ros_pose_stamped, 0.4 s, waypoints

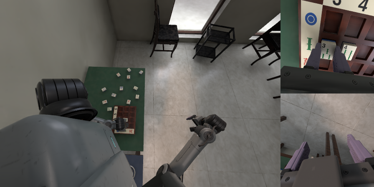R 535 -119 218, 0 0 -100, 0 -100 0, 94. L 85 151 49, 0 0 -100, 54 84 0, 31. Base. Head 59 69. Camera 188 48 929, 18 31 -93, 86 -51 0
right_pose: {position: {x: 0.5354, y: -0.1189, z: 0.2181}, orientation: {x: 1.000, y: 0.000, z: 0.000, w: 0.000}}
right_gripper: {position: 0.0940}
left_pose: {position: {x: 0.0852, y: 0.1508, z: 0.0485}, orientation: {x: -0.283, y: -0.959, z: 0.000, w: 0.001}}
left_gripper: {position: 0.0308}
base: {forward: 0.0000, left: 0.0000, turn_left: 0.000}
head: {pan: 1.035, tilt: 1.200}

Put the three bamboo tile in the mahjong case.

right_pose: {position: {x: 0.5357, y: -0.1188, z: 0.2179}, orientation: {x: 1.000, y: 0.000, z: 0.000, w: 0.000}}
left_pose: {position: {x: 0.0853, y: 0.1510, z: 0.0397}, orientation: {x: -0.282, y: -0.960, z: 0.002, w: 0.001}}
left_gripper: {position: 0.0459}
base: {forward: -0.0001, left: -0.0001, turn_left: 0.000}
